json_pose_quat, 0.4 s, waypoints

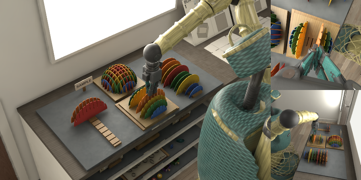R 521 86 906, 0 -1 -100, -100 -5 0, 2. Base. Camera -450 907 2063, 59 -44 -67, -60 -80 0
{"arm": {"position": [0.521, 0.086, 0.906], "rotation": [0.003, 0.724, -0.690, 0.001], "gripper": 0.002}, "base": [0.000, 0.000, 0.000]}

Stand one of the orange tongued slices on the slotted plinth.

{"arm": {"position": [0.520, 0.086, 0.896], "gripper": 0.000}}
